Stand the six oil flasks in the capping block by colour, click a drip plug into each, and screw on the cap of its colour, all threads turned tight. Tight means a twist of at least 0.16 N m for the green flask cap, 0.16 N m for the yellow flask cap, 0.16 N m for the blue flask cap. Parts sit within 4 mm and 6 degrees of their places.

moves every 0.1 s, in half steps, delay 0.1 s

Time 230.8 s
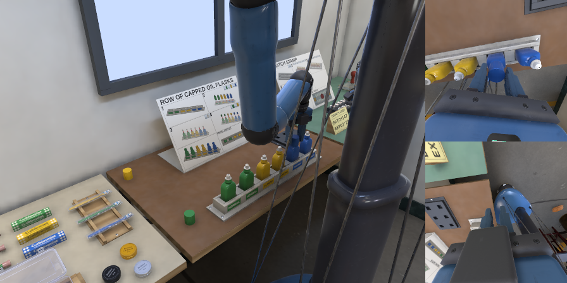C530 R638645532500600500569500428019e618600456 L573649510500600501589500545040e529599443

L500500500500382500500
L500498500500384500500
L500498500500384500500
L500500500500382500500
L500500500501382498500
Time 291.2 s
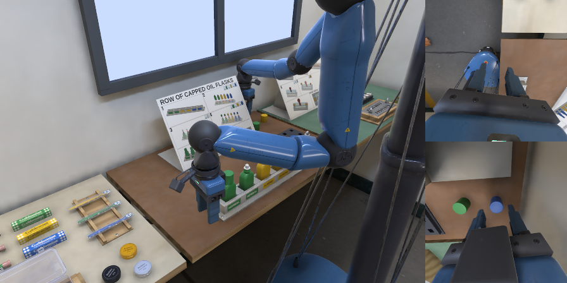C530 R534665611500600500426500567052e581585550 L493645407500600500449500586043e571600415

R502500501
hold
hold
hold
hold
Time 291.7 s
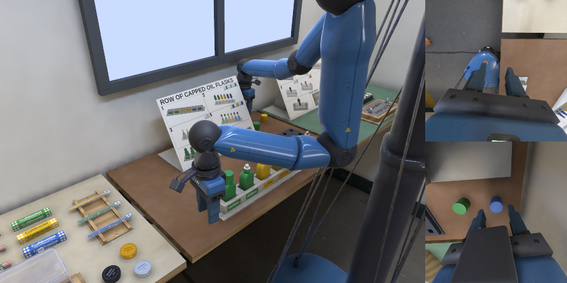C530 R534665611500600500426500567052e581585550 L493645407500600500449500586043e571600415

R498506499
R498514499501500498495
R497522501
R497528501500500500491
R499528502
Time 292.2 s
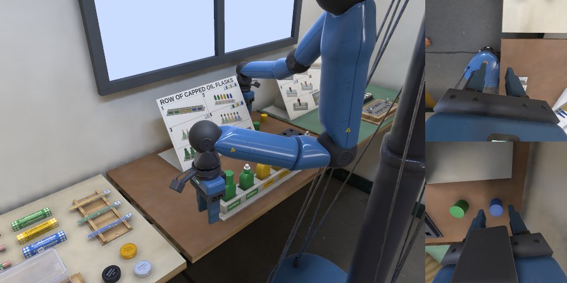C530 R534669611500600500426500567052e580584551 L493645407500600500449500586043e571600415

R500526500
R500518500
R501512498
hold
R500502500
